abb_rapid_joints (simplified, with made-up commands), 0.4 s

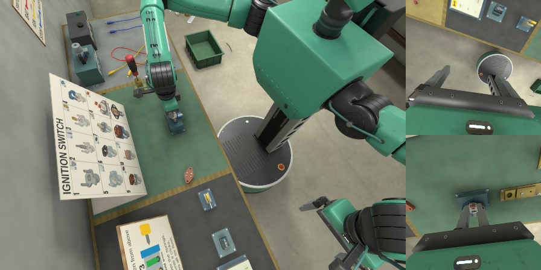R joints 97 40 -98 114 94 -85 80, 517 -147 89, 0 0 -100, -12 -99 0, 19. L joints 9 105 13 126 115 -99 39, 372 422 255, 0 0 -100, 0 -100 0, 110. Torso joints 582. Base. Camera 631 279 765, -24 -37 -90, -87 49 3
T_ROB_R: MoveAbsJ [97.4,40.4,-97.9,113.7,93.7,-85.0,79.9], v10, fine, tool0;
T_ROB_R: g_MoveTo 18.7;
T_ROB_L: MoveAbsJ [8.9,104.9,13.3,126.2,115.4,-98.6,38.7], v10, fine, tool0;
T_ROB_L: g_MoveTo 110.0;
Set_torso [581.6];
Set_base [0.0,0.0,0.0];

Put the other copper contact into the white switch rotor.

T_ROB_R: MoveAbsJ [98.7,45.9,-95.6,107.0,95.8,-88.7,55.3], v200, fine, tool0;
T_ROB_L: MoveAbsJ [8.9,104.9,13.3,126.1,115.4,-98.5,38.7], v10, fine, tool0;
Set_base [0.0,-0.2,0.0];
